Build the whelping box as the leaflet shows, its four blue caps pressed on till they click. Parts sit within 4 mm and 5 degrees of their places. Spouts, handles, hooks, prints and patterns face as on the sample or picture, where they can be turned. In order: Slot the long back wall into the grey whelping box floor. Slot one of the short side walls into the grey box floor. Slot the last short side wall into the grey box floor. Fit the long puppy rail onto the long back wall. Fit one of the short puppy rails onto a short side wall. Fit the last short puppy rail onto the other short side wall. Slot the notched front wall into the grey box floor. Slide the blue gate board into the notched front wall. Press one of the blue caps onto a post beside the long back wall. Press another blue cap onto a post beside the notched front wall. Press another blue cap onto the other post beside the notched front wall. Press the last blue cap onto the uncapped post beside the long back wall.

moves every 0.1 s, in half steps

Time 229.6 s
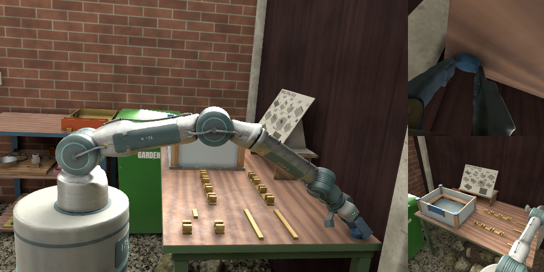C514 R637638515566570527463500593042e507551499

R494486502
R490474511501498502500
R485468524502496503500
R473462546505494504500
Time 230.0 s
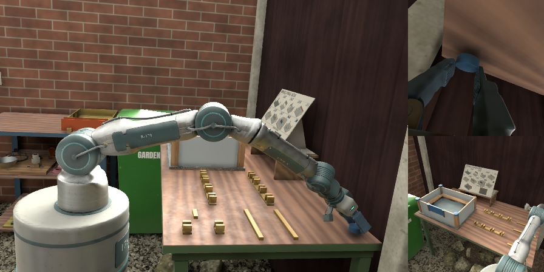C514 R636634517565570528462498592042e506548500

R460462567507494507500
R450462585508492509500
R445464595509490513500
R441468600509488513500
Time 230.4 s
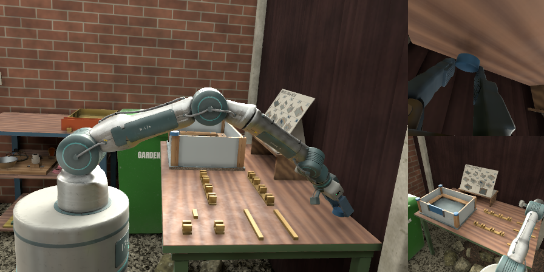C514 R625626536558573536457490590042e502538506

R441466600510488512500
R441466600510488512500
R443464599509488513500
R442466598508488512500
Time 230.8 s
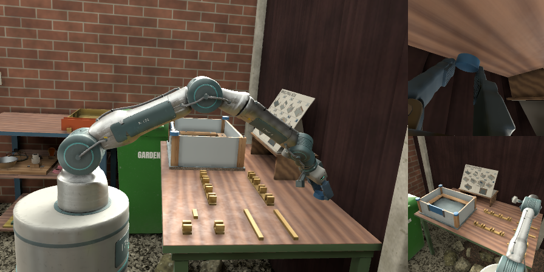C514 R614620556548575545451480585042e498530513

R441466596508490512500
R442464598507492510500
R440464599505490511500
R442464598504490509500
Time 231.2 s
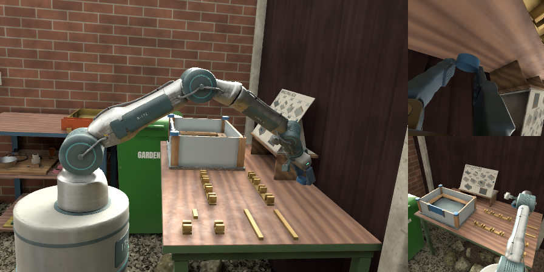C514 R602613577540577551448474581042e493524521

R444464597503492508500
R444464597503494505500
R444466597503494505500
R445466595501494504500
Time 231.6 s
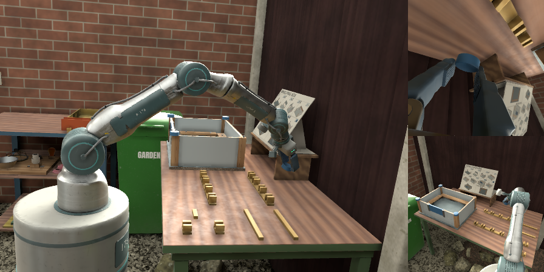C514 R593608595535577553446470579042e487519530

R445466595498494501500
R444464597499494498500
R445464595498496497500
R445464595497498495500
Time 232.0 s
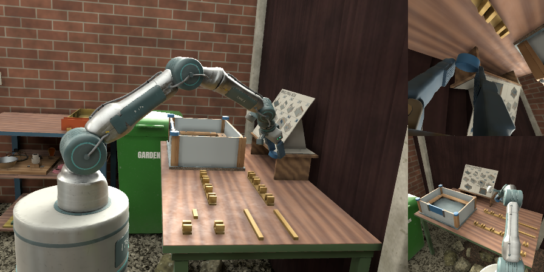C514 R580600618533578553443472577042e481516539

R445466595495498492500
R447464594495498489500
R447464594494498487500
R448464596496500486500
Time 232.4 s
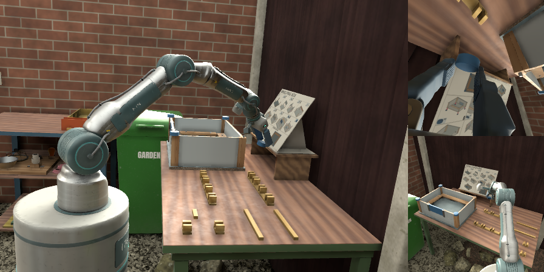C514 R570594638539578550440481578042e473515548

R448464596495502484500
R448464596494502480500
R447466594494502480500
R452472587494502480500
